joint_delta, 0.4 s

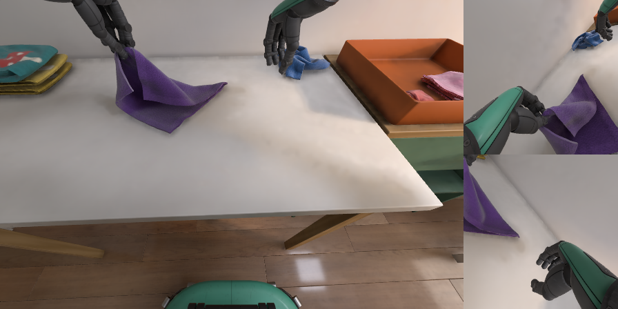R joints 113 41 -71 97 74 -80 32, 635 -105 908, -1 -1 -100, 93 37 -1, 30, tips 15 24 124, 21 69 125, 4 69 125, -12 70 121, -28 72 109. L joints -28 117 66 106 92 -55 26, 626 226 937, 14 -6 -99, -94 32 -15, 0, tips 15 -42 125, 22 -57 125, 5 -54 126, -13 -49 122, -28 -51 110. Torso joints 81. Base. Head 0 32. Camera 245 0 1086, 59 0 -80, 0 -100 0

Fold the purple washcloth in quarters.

R500501500500500500500499t500500500i500500500m500500500r500500500l500500500 L498543497498494512538500t504465481i498518492m500513494l500500500 B498522506
